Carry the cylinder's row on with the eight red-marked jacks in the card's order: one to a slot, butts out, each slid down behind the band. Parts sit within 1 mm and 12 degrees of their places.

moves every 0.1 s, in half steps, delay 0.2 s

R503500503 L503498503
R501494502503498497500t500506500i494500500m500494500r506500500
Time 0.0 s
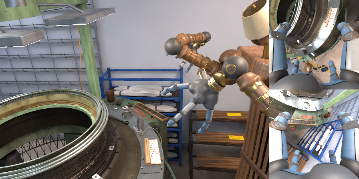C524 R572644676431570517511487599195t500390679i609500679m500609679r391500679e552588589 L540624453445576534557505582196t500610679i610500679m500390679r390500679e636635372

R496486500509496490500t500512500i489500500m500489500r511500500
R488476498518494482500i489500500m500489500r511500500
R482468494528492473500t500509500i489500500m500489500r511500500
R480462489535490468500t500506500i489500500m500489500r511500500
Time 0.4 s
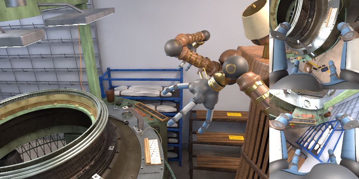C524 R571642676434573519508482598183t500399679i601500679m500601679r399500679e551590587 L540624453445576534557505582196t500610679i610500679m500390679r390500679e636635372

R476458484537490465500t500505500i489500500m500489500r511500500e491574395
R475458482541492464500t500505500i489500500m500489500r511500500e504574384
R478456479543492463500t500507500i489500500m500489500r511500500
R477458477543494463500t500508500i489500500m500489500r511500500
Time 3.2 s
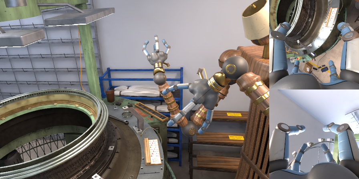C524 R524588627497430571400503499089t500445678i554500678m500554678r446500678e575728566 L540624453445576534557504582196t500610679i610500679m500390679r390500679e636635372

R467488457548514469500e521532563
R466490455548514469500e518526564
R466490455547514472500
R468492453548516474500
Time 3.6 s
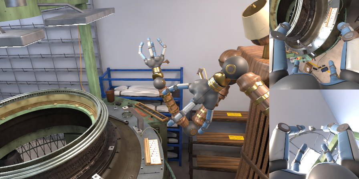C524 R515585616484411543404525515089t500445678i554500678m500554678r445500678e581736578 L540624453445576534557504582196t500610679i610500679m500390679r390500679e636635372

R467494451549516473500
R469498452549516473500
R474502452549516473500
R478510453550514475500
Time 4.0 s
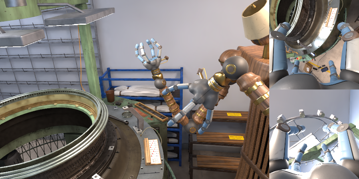C524 R506585603467406513414535537089t500445678i554500678m500554678r445500678e583739589 L540625453445576534557504582196t500610679i610500679m500390679r390500679e636635372

R485518454549512478500e505500591
R490526454549510478500e506498582
R494532448552508479500e507494579
R498538449555508482500e506490582
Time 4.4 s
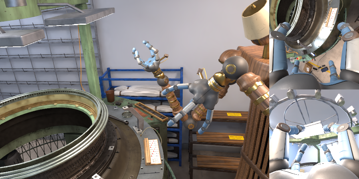C524 R500589590450415485426533559089t500445678i554500678m500554678r445500678e584740604 L540625453445576534557504582196t500610679i610500679m500390679r390500679e636636372

R499544451557508485500
R500548452557506487500
R501550454558502489500
R503552455558500489500
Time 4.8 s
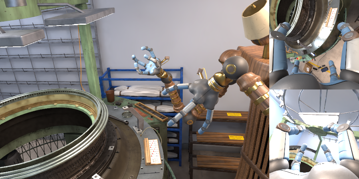C524 R497600577438434458435515574089t500445678i554500678m500554678r445500678e586740619 L540624453445576534557504582196t500610679i610500679m500390679r390500679e636636372

R505554459559500491500
R506556461560498493500
R506558463560496493500e476450568
R505558465560496495500e474446567
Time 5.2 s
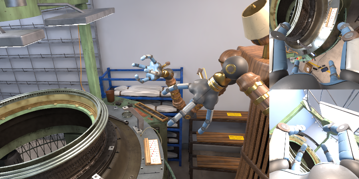C524 R497614566433462437436487576089t500445678i554500678m500554678r445500678e586735632 L540624453445576534557504582196t500610679i610500679m500390679r390500679e636636372

R506560467559494495500e471442562
R507564469559492495500e469440556
R508566473559492495500e470428564
R510566472559492495500e468420563
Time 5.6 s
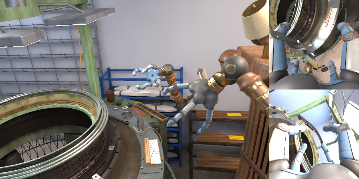C524 R497630558434495425433458561089t500445678i554500678m500554678r445500678e581725645 L540624453445576534557504582196t500610679i610500679m500390679r390500679e636635372

R509566475558490498500e466420549
R510566476557488496500
R512568476557488496500
R512568478557486496500
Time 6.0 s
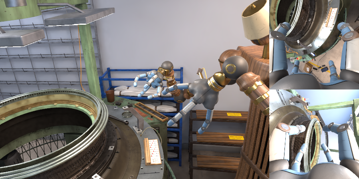C524 R499646552439529426430437533090t500445678i554500678m500554678r445500678e575710657 L540624453445576534557505582196t500610679i610500679m500390679r390500679e636635372

R511568478557486496500e454418510
R511568480555486497500e454414504
R512568482555486497500
R515568483555484497500
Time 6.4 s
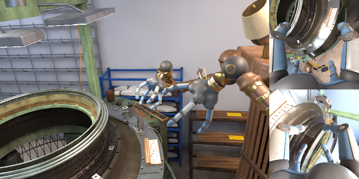C524 R501663547447559440427432497090t500445678i554500678m500554678r445500678e567694661 L540624453445576534557505582196t500610679i610500679m500390679r390500679e636635372

R513568484555484497500
R513570484555482497500
R515568485555482497500e452430453
R516564487552484496500e454424452
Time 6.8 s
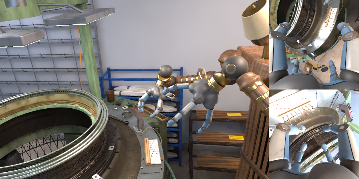C524 R503680544454581463429441461090t500445678i554500678m500554678r445500678e557678658 L540624453445576534557505582196t500610679i610500679m500390679r390500679e636635372

R513558490546486496500e460420456
R513548495538488497500e469420461
R510532498528492499500e478434468
R508518499516494498500e486462476
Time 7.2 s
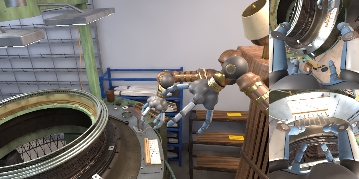C524 R506695542458590491434463434090t500445678i554500678m500554678r445500678e548662649 L540625453445576534557504582196t500610679i610500679m500390679r390500679e636635372

R505508502
hold
R502496504500500500500
hold
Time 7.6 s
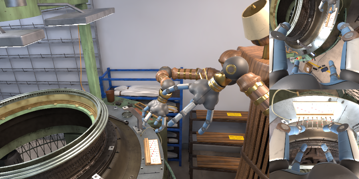C524 R507699541459591499437471428090t500445678i554500678m500554678r445500678e545653644 L540625452445576534557504582196t500610679i610500679m500390679r390500679e636636372

hold
hold
hold
R504498505
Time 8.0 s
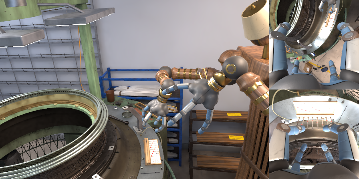C524 R507698541459591499437472428090t500445678i554500678m500554678r445500678e544652644 L540624453445576534557504582196t500610679i610500679m500390679r390500679e636636372

R504498505
hold
hold
hold
R501498508498492501500t500504500i496500500m500496500r504500500
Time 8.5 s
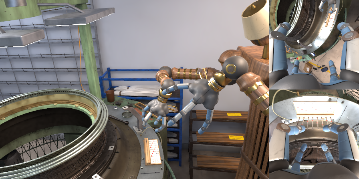C524 R507698542459591499437471428090t500445678i554500678m500554678r445500678e545652644 L540624453445576534557504582196t500610679i610500679m500390679r390500679e636636372

R501498513498482501500t500510500i490500500m500490500r510500500
R499500520498474501500t500511500i489500500m500489500r511500500
R497502525498466501500t500511500i489500500m500489500r511500500
R496502528498464501500t500511500i489500500m500489500r511500500e530510552
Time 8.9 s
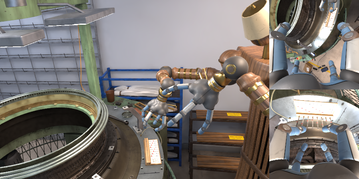C524 R507698543459591495444471423078t500452679i549500679m500549679r451500679e546653647 L540625452445576534557504582196t500610679i610500679m500390679r390500679e636636372

R496500528498464501500t500511500i489500500m500489500r511500500
R495502526498462501500t500511500i489500500m500489500r511500500
R495504524496462502500t500511500i488500500m500488500r512500500
R494504522496464502500t500511500i488500500m500488500r512500500
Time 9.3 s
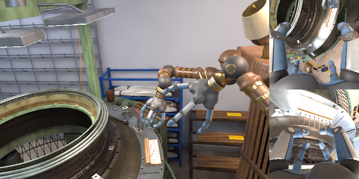C524 R506699548462591483467470410052t500465679i536500679m500536679r463500679e552655658 L540624453445576534557504582196t500610679i610500679m500390679r390500679e636635372

R495504524499464503500t500510500i488500500m500488500r512500500
R495504524499464503500t500503499i494500498m500494498r506500498
R495506524498464501500t500512494i482500491m500482491r518500491e523514525
R494506522498462501500t500501500i499500500m500499500r501500500
